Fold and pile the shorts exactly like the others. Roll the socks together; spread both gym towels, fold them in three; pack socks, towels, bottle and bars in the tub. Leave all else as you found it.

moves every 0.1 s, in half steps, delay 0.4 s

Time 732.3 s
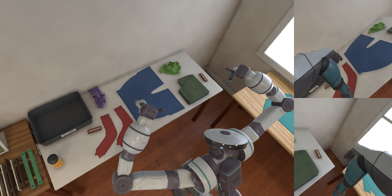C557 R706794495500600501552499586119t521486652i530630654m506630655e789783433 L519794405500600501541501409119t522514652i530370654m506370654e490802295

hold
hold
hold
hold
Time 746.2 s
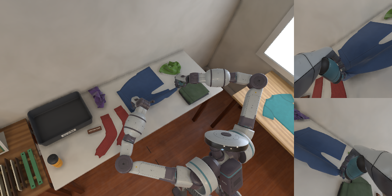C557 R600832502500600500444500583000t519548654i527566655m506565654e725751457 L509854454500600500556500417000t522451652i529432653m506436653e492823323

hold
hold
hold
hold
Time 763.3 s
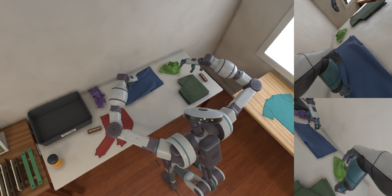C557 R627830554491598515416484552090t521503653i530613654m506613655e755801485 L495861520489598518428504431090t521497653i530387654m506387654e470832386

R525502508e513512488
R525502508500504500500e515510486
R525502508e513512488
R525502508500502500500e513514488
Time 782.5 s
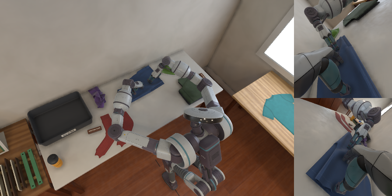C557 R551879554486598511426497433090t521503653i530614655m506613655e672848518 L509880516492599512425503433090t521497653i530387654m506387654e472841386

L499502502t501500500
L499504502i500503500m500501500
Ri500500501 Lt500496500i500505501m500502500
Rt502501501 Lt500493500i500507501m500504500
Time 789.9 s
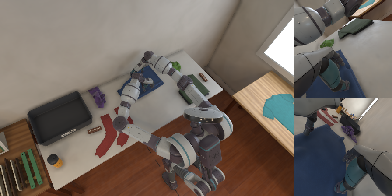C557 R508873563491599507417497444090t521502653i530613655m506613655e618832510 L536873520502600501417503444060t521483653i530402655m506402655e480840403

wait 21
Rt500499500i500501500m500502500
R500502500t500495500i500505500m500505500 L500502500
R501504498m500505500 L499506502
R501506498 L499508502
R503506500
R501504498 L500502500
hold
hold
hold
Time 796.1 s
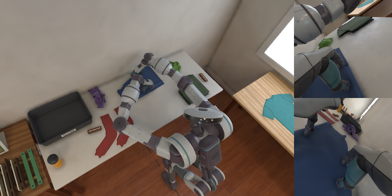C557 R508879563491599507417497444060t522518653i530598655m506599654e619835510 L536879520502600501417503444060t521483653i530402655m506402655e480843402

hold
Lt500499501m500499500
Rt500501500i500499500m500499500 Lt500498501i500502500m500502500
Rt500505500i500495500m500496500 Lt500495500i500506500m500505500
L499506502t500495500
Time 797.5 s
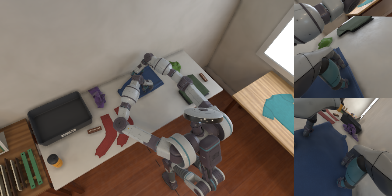C557 R508879563491599507417497444050t520521653i529591655m506591654e619835510 L536880520502600501417502444044t521477654i530414655m506411655e480843402

Rt501506500i501493500m500494500 Lt500492499i500507499m500505500
Rt501506500i501493500m500494500 Li500505500m500504501
Rt501506500i500494500m500495500 Lt500494500i500505500m500504500
Rt501507500i500492500m500494500 Lt501494500i500505500m500505500
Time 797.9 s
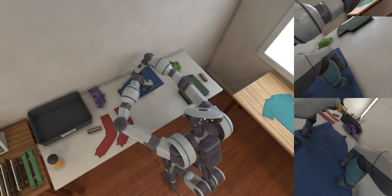C557 R508879563491599507417497444042t521523653i529585655m506585655e619835510 L536880520502600501417502444031t521472654i530424655m506418654e480843402

Rt500507500i500492500m500494500 Lt501494500i500506500m500506500
Rt500507500i500492499m500494500 Lt501493500i500507500m500505500
Rt500508500i500491499m500494500 Lt500493499i500507499m500506499
Rt501508499i500491499m500494499 Lt500492499i500507498m500506499
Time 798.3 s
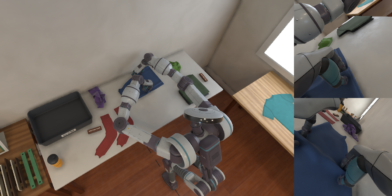C557 R508879563491599507417497444031t521527654i530579655m506578655e619835510 L536880520502600501417503444020t521467654i530430655m506423655e480843402

Rt501509499m500494499 Lt500497500m500506500
Rt501508499m500494499 Lt500498499i500503499m500505500
Rt501503500i500498499m500495500 Lm500506499
Rm500495500 Lm500507499
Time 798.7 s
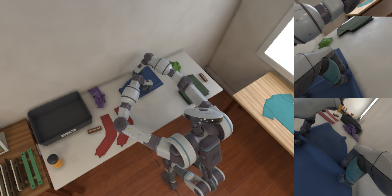C557 R508879563491599507417497444017t521534654i530571656m506571655e619835510 L536880520502600502417503444010t521463654i530435655m506429655e480843402

Rm500494499 Lt501492499i499504499m500502499
Rt501514497i499490497m500496498 Lt502482496i499510496m501504497
Rt502524493i499484494m501494496 Lt503473492i499517493m501507495
Rt504532490i499480492m501492495 Lt503471490i499519492m501510495
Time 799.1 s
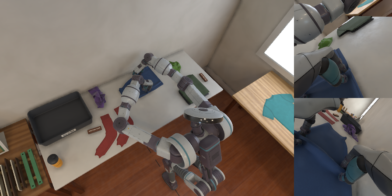C557 R508879563491599507417496444011t521536654i530568655m506566655e619835510 L536880520502600502417503444008t521463654i530436655m506434655e480843402

hold
Lt503472490
Rt504528490i498483493m500491496 Li498519492
Ri498482493 Lt503471490
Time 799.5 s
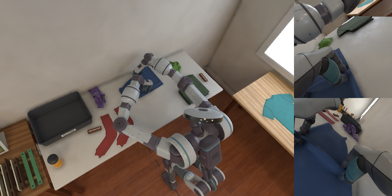C557 R508879563491599507418497444004t520540653i530564654m506564654e619835510 L536880520502600502417503444004t521460653i531437655m506435654e480843402

Rt504528490
Rt504529490m501491496 Lm500509496
Ri501481492m501490496
hold
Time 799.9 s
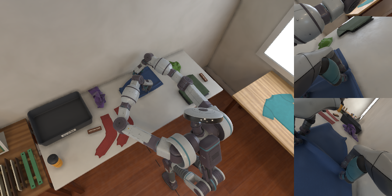C557 R508879563491599507417497444002t520541653i528564655m505564654e619835510 L536880520502600502417503444003t520460653i526438654m506436654e480843402

Rt504530489 Lt505470490m501509496
Rm502490495
hold
hold
Lm501509495
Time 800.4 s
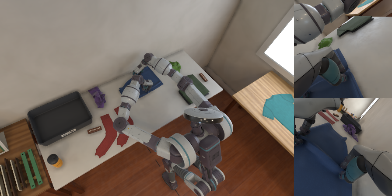C557 R508879563491599507417497444001t521541654i532562655m505562655e619835510 L536880520502600502417503444003t520460653i525438654m505436654e480843402

hold
hold
Lm502509496
hold
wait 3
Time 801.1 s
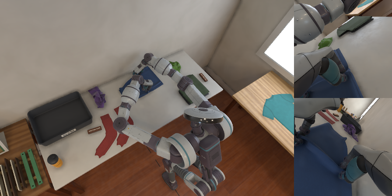C557 R508879563491599507417497444001t521540654i533562655m506562655e619835510 L536880520502600502417503444003t520460654i525438654m505437654e480843402

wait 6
R502504501 L500500500
R502496501 L500492500
R502488501 L500486500
R503482500 L501482498
R501480498 L501480498
R501476498 L501478498
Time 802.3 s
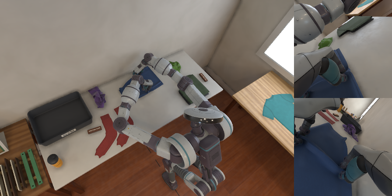C557 R508879563491599507417497444001t521540654i533562655m506562655e619835510 L536879520502600502417503444003t520461654i526438654m506437655e480843402

R501468498 L503468497
R501456498 L504456495e496474502
R503450497 L504448495e495468503
R504450495 L503446497
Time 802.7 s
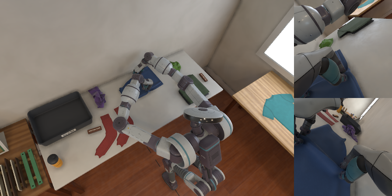C557 R508875563491599507417497444001t521540654i533561654m506562655e620834510 L536876520502600501417503444002t520460654i526438654m506437655e480842402

R503452497 L503450497
R501454498 L503452497
R501472498 L501472496
L501490498
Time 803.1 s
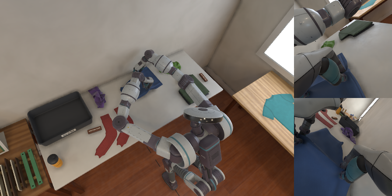C557 R508867562491599507417497444001t521540654i533561654m506562655e620830511 L537867519502600502417503444002t520460654i526438654m506437655e479837403

hold
hold
R500500500
hold
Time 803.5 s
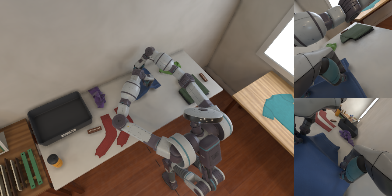C557 R509858561491599507417497444001t521540654i533561654m506562655e621826512 L537858518502600502417503444002t520460654i526438654m506437655e479833404

hold
hold
hold
L500498497
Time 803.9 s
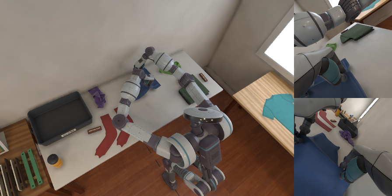C557 R509858561491599507417497444001t521540654i533561654m506562655e621826512 L537858519502600501417503444002t520460654i526438654m506437655e479833404

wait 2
L500500500
hold
R500490500 L501490498
R501464498e502476501 L503466497
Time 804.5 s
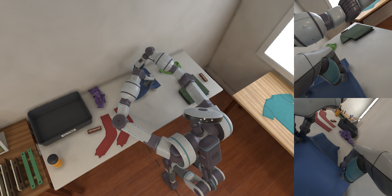C557 R509858561491599507417497444001t521540654i533561654m506562655e621827512 L537858518502600501417503444002t520460654i526438654m506437655e479833404

R502442494e503464503 L504442495
R504432493 L505432494
R502434494 L505434494
R503436497 L504436495e500462506
R503436497 L503438497e500460506
R504434495 L502434494
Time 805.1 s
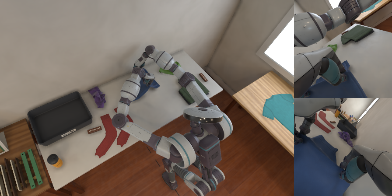C557 R509852561491599507417497444001t521540654i533561654m506562655e621822512 L537852518502600501417503444002t520460654i526438654m506437655e479830404

R504436493 L505436491
R505438491 L505438491
R506442490 L506442490
R506444490 L508444488e502466501
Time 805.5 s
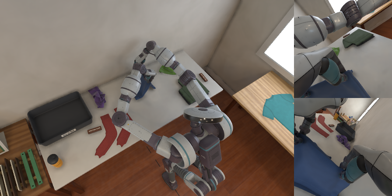C557 R510838560491599507418497444001t521540654i533561654m506562655e620815512 L538838517502600502417503444002t520460654i526438654m506437655e479822406

R508444488 L508444488e502464501
R508442488e504464498 L508442488e505466504
R508444488 L509442487e505470504
R508442488 L509442489e504468501
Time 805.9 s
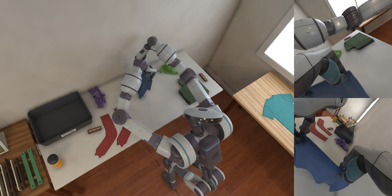C557 R511825558491599507418497444001t521540654i533561654m506562655e619808511 L539825515502600502417503444002t520460654i526438654m506437655e480816407

R508444488 L508444488
R506442490 L508444488
R506452490 L508452488
R504474493 L505472494
